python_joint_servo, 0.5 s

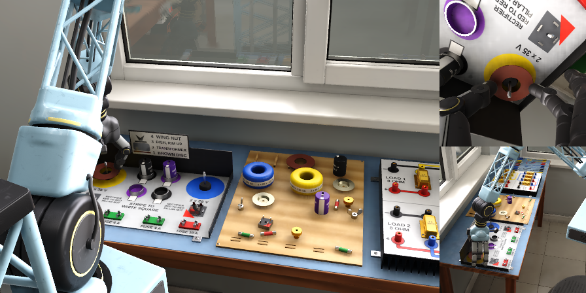R joints -16 46 26 109 -43 23 -63, 596 411 40, 12 14 -98, -72 70 1, 54, tips 0 -39 176, 30 94 176, 0 38 178, -30 94 176. Torso joints 504. Base. Camera -294 -512 841, 73 44 -52, 49 -87 -4
arm.servo_j([-0.286, 0.796, 0.451, 1.909, -0.743, 0.396, -1.107])
arm.gripper.move(0.054)
arm.move_thumb(0.000, -0.039, 0.176)
arm.move_index(0.030, 0.094, 0.176)
arm.move_middle(0.000, 0.038, 0.178)
arm.move_ring(-0.030, 0.094, 0.176)
torso.move(0.504)
base.move(0.000, 0.000, 0.000)

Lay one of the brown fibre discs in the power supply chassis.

arm.servo_j([-0.299, 0.811, 0.451, 1.880, -0.736, 0.456, -1.114])
arm.gripper.move(0.039)
arm.move_thumb(0.000, -0.026, 0.173)
arm.move_middle(0.000, 0.018, 0.173)
